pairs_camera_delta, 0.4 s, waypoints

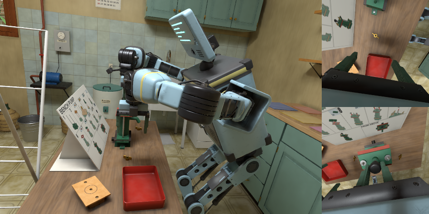R -180 -40 968, -11 94 32, -14 -33 93, 30. L -120 94 799, -11 94 33, 98 6 17, 100. Base. Camera 537, 11 -94 -32

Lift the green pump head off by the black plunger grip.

R: position x=+3 y=-24 z=-8 rotation rx=+0.1 ry=-0.6 rz=-0.1 grip=-30 | L: position x=+0 y=+0 z=+0 grip=-1 | base forward=+0 left=+0 turn_left=+0.0
